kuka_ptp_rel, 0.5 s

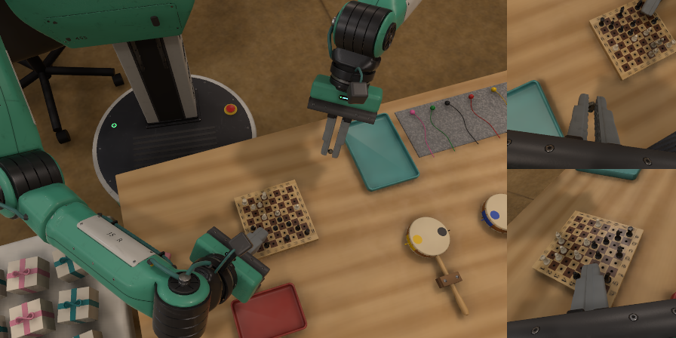R joints 58 -8 -49 59 -90 95 -76, 553 205 806, -54 58 -61, 73 68 1, 0. L joints -22 76 24 141 -109 71 17, 428 356 849, 47 -21 -85, -47 -88 -4, 9. Torso joints 493. Camera 748 170 1472, -44 6 -90, 16 99 -1

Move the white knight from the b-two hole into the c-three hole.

R: PTP_REL {A1 0.01, A2 -0.07, A3 -0.03, A4 -0.15, A5 -0.02, A6 -0.02, A7 -0.08}
L: PTP_REL {A1 0.64, A2 -13.38, A3 -3.55, A4 -0.57, A5 -6.76, A6 -14.13, A7 -10.38}
L: GRIP(7.0)
